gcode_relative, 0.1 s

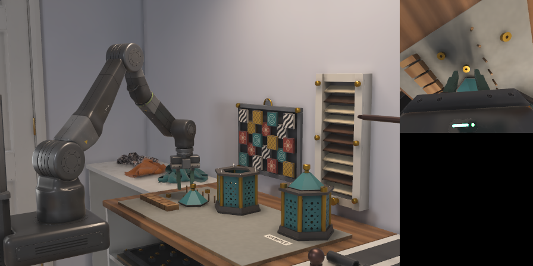R 590 142 883, 0 -1 -100, 93 -37 0, 38. Base. Camera -364 -1486 1325, 53 84 -12, 85 -53 -1

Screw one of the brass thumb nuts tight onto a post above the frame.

G91 G1 X0.3 Y-0.1 Z-0.7
